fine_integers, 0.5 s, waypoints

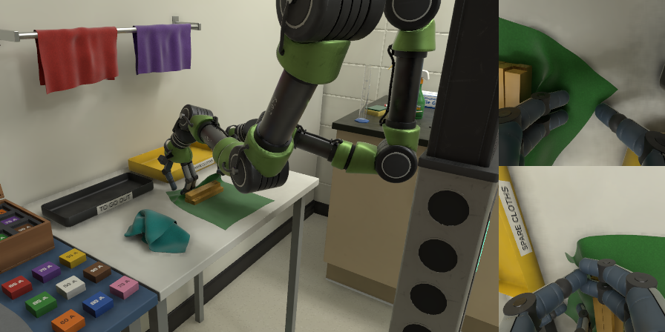R 553 -132 59, 47 0 -88, -88 9 -47, 0, tips 0 -3 142, 12 6 145, -12 4 144. L 625 -19 16, 0 0 -100, 100 3 0, 27, tips 0 23 145, 12 -22 146, -12 -21 146. Base. Camera -188 822 549, 52 -77 -37, -83 -56 2
55341,-13212,5860,-18537,20237,-4610,0,0,-343,14162,1151,580,14472,-1152,359,14375,62476,-1943,1641,-21864,-22536,-2,2714,0,2270,14460,1151,-2164,14589,-1151,-2144,14587,0,0,0

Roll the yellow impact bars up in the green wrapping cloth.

55339,-13190,5854,-18537,20238,-4615,0,0,353,13803,1152,-205,14122,-1152,-196,14116,62143,-1895,1521,-21861,-22584,-31,1145,0,1194,14149,1151,-1350,14440,-1151,-1260,14439,45,-64,16
